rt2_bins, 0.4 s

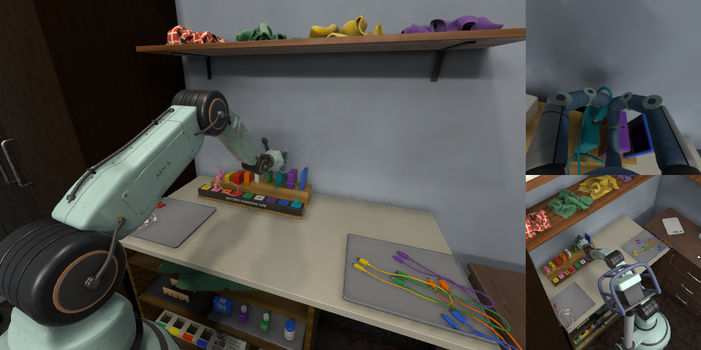R 837 -60 189, 96 -13 -23, -13 -99 2, 3, tips 0 -14 132, 0 1 132, -11 6 131. Base. Camera -144 -360 551, 85 35 -40, 38 -93 0

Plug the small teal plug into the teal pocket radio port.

0 130 127 122 128 128 128 255 128 128 128 128 128 128 128 128 128 128 128 128
